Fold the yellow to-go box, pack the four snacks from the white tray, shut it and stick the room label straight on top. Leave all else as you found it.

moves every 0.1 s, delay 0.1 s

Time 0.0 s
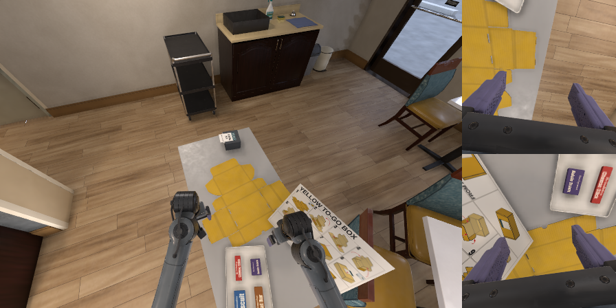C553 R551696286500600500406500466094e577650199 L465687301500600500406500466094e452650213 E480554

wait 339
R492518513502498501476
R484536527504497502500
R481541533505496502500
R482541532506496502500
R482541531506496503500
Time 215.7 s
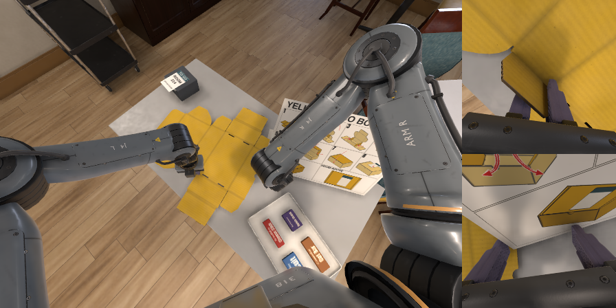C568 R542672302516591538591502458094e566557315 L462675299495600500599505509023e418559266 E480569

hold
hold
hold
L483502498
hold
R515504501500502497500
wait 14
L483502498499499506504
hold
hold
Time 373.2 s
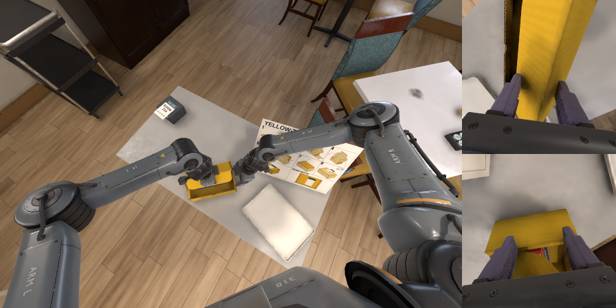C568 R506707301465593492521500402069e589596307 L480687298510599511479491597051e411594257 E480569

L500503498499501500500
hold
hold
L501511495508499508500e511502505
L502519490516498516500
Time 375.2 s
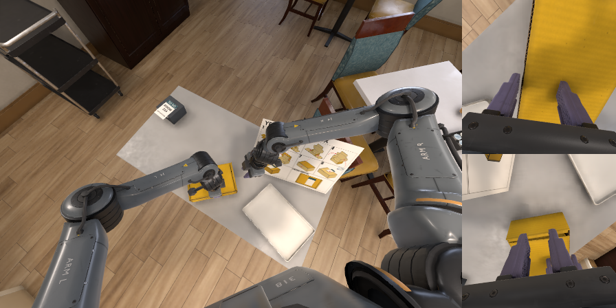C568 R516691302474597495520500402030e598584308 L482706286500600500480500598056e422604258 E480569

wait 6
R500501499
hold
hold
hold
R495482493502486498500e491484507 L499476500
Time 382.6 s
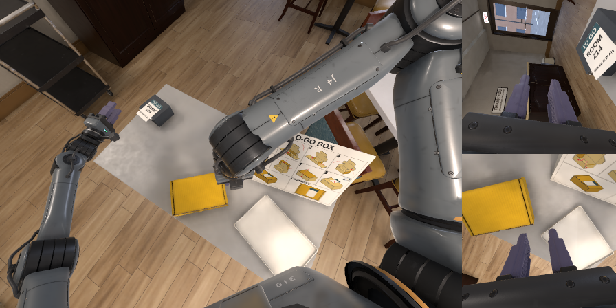C568 R501636281500600500598500517030e563537310 L381650363524513596491599489030e396614230 E480569

R500521500e500521500 L499521500e500521500
R500522500e500521500 L500522500e500521500
R500521500e500521500 L501521500e500521500
R500520500e500521500 L500520500e500521500
R500520500e500520500 L500520500e500521500
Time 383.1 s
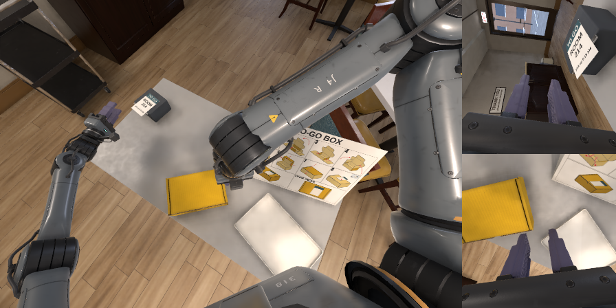C568 R501636282500600500598500517030e563537310 L381650363524513596491599489030e396614230 E480569

R500520500e500520500 L500520500e500520500
R500519500e500519500 L500519500e500520500
R500520500e500520500 L500519500e500520500
R500519500e500520500 L500519500e499520500
R500519500e500520500 L500519500e499520499
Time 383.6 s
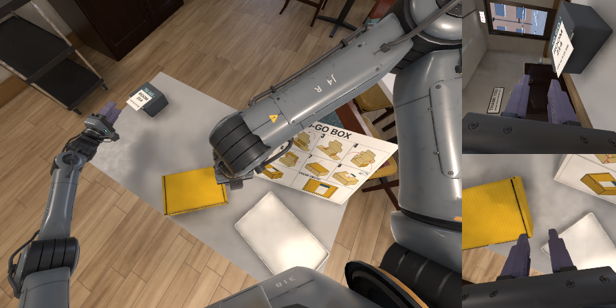C568 R501636281500600500598500517030e563537310 L381650363524513596491599489030e396614230 E480569

R500517500e501518499 L500517500e498520498
R500513500e502514498 L500513500e498518497
R500507500e501508499 L500508500e499511499
hold
hold
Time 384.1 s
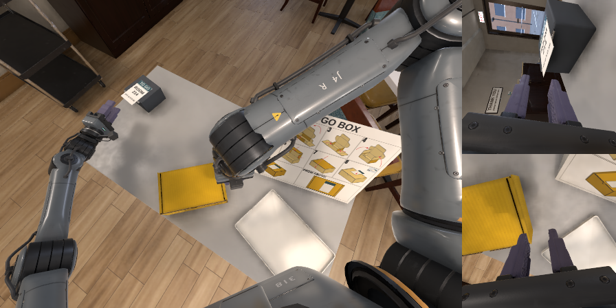C568 R501634281500600500598500517030e563535309 L381648363524513596491599489030e395614229 E480569

hold
hold
hold
R500501500 L511507513
L520514525
L520510524
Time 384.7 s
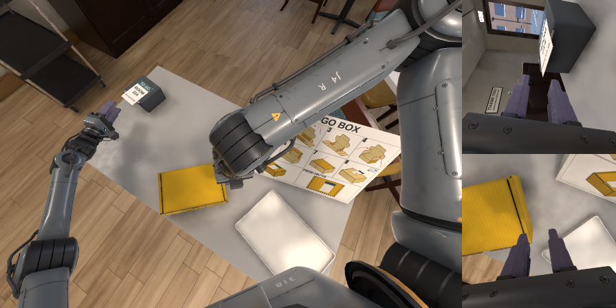C568 R501634281500600500598500517030e563536310 L384650367524513596491599489030e400613236 E480569

L512504515500499500500
L507503509
L507503508500500500470
L506499506
L502498503
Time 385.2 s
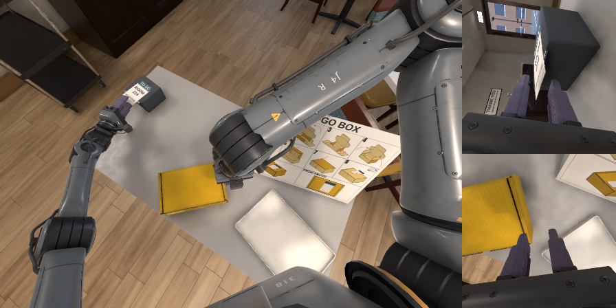C568 R501634282500600500598500517030e563536310 L390652374524512596491599490030e405611243 E480569

hold
hold
hold
hold
L500501500
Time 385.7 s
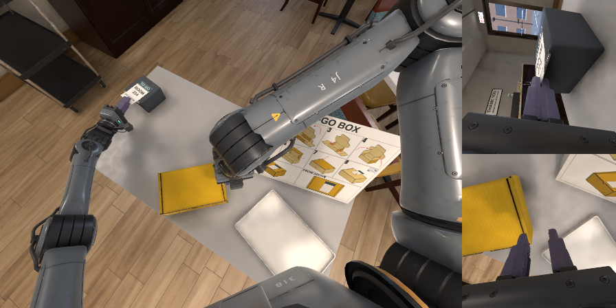C568 R501634282500600500598500517030e563536310 L390652375524512596491599490000e405611243 E480569

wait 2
L500491500
L500481497
L500473488499498500500
L500469477500497500500
L507473471500496501500
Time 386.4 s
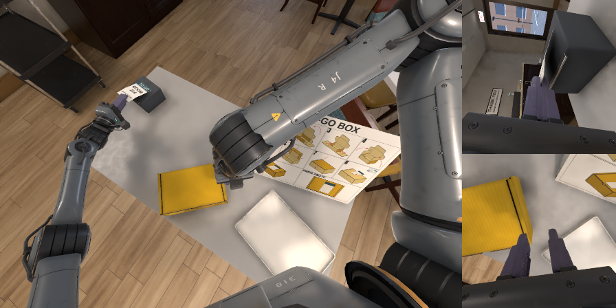C568 R501634282500600500598500517030e563536309 L390643371522513597492599489000e398616230 E480569

L520486467500493501500
L531496463501490500500
L537500457501489499500
L539500455501488500500
L539500454501488500500
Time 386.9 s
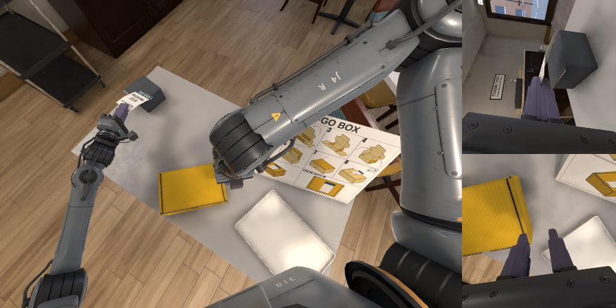C568 R501634281500600500598500517030e563536310 L404638350505513599493599487000e399631203 E480569

L540500454501488500500
L541501454501488500500
L541501454501487500500e534522469
L540501454501487500500
L540501454501487500500
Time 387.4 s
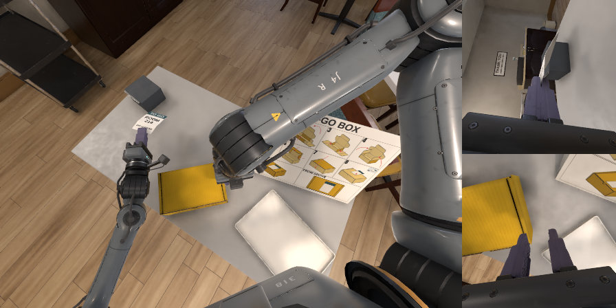C568 R501634281500600500598500517030e563536310 L425638324482513598496599486000e415643183 E480569

L540502454500487500500
L540502454500487500500
L540501454501487501500e561508477
L540501453501487501500e560502476
L540501453500487501500e559497475
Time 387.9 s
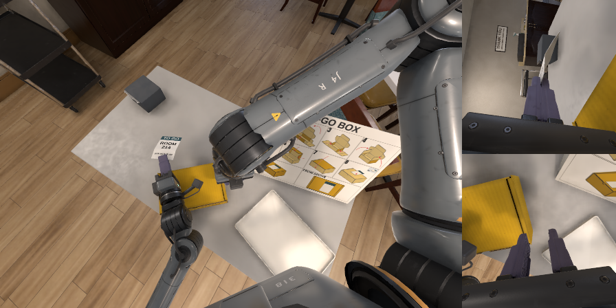C568 R501634282500600500598500517030e563536310 L446639298460513591500599486000e447649168 E480569

L541501452500487501500e556492475
L541500452501487501500e557485472
L539500456501487501500e557478469
L525499473e537483481
L509498492500497501500
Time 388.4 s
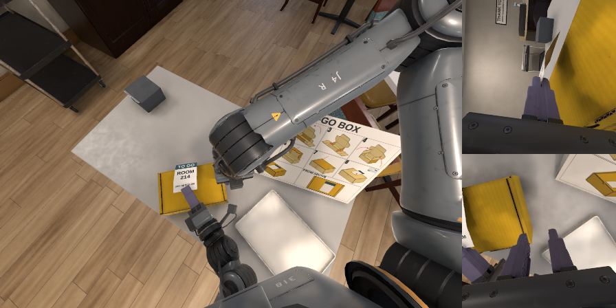C568 R502634281500600500598500517030e563536310 L467640272440513579503599486000e473641153 E480569

hold
hold
R475504505 L500507499501500500500
R448508511500499500500 L499514498
R436509513 L496515498
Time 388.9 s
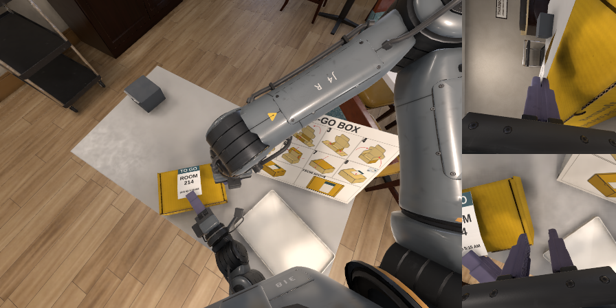C568 R494635283500600500598500517030e553537309 L467641272439513579503599486000e473641153 E480569

R438509513 L498514497
R445514512500499500500e452509487 L502514496
R454519510 L502512496
R472525506501499501500 L501508497
R490529502 L500503499
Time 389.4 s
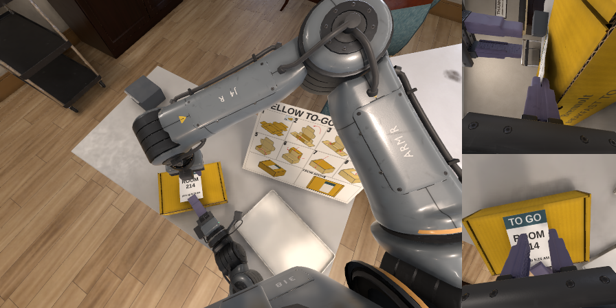C568 R464645290501600499598500519030e530545303 L467649270439512579502599487000e472640151 E480569

R499523501
R500513501
R500508501
R500507500
R500506500
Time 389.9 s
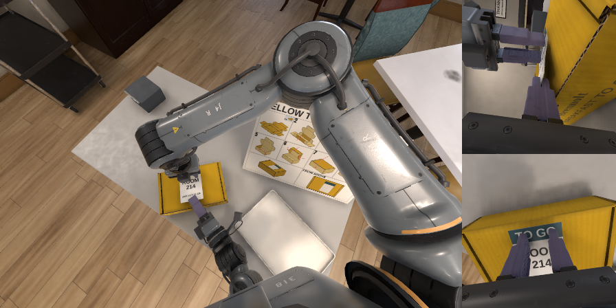C568 R464652290500600500598500519030e528550304 L467649270440512579503599486000e472640151 E480569

hold
hold
hold
hold
L500499499
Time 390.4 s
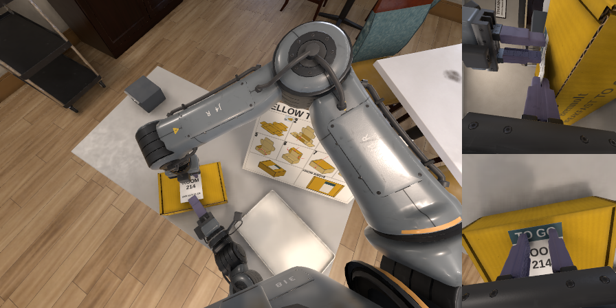C568 R464652290500600500598500519030e528549304 L467649270440512579503599486000e472640151 E480569

hold
hold
hold
L500498498
L500497498500500500512
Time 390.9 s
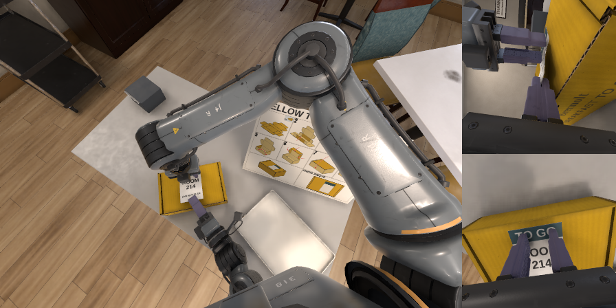C568 R464652290500600500598500519030e528550304 L467649270440512579503599486000e472640151 E480569

hold
hold
hold
hold
hold
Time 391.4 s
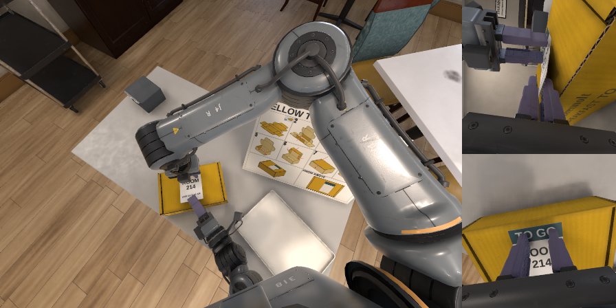C568 R464652290500600500598500519030e528549304 L467648270440512579503599487012e472640151 E480569

L500500497
L503499484
R501504500 L506498469500500500538
R501497499 L509493453
R501491497 L510491446
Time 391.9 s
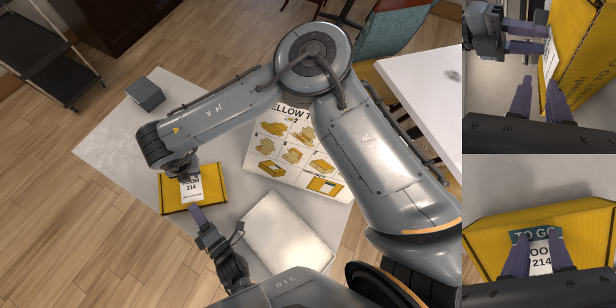C568 R464651290500600500598500519030e529549304 L469645258440511579502599488037e470635141 E480569

R504493482 L508497461
R507500468 L504501483
R505505478
R502508493
R500508499
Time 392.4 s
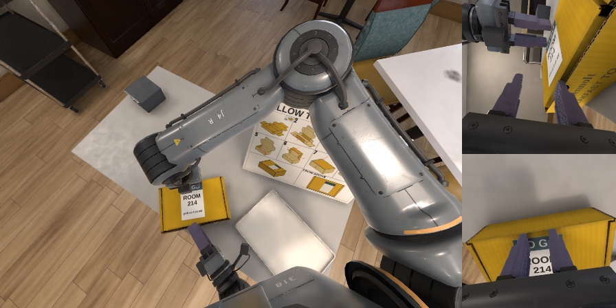C568 R466652281500600500598500519030e528550304 L471644248440512579503599487049e468630134 E480569

R500507499
hold
R500505500
R500498500
R501491497e501491498
R504492482
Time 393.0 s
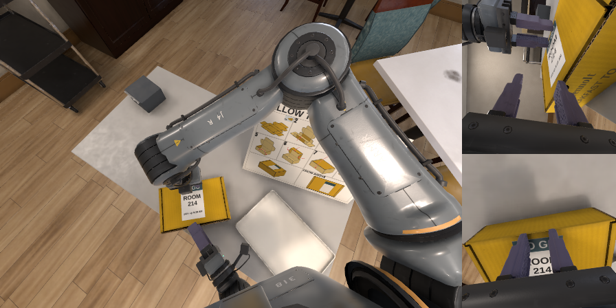C568 R466650281500600500598500519030e528548303 L471644248439511579503599487048e468630134 E480569

R506499468
R504506475
R502508491
R501508500
R500507500
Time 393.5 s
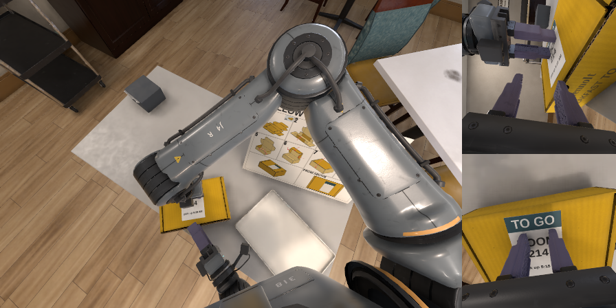C568 R467652272500600500598500519030e526550302 L471644248439512579503599487049e468630134 E480569

hold
hold
R500505501
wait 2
R502483502
R507462503500500500530
R522462507
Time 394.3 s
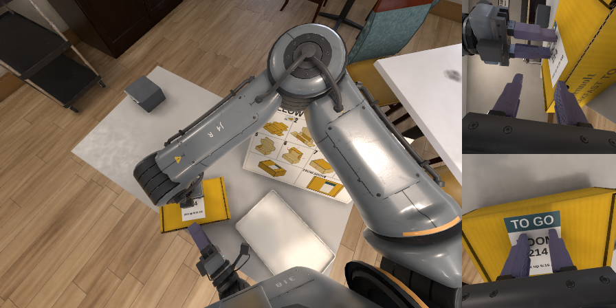C568 R468646272500600500598500519030e529545303 L471643248439511579503599487048e468630134 E480569

R539476512e540480512
R548486515e548485514
R550491516e551491513
R551493516e553494510
R548493514e551494506
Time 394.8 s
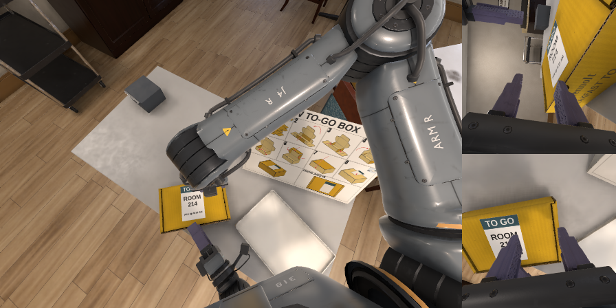C568 R491636279499600500598501519060e555538309 L471644248439512579503599487048e468630134 E480569

R529495508
R509499502
hold
hold
R500500500 L499498497
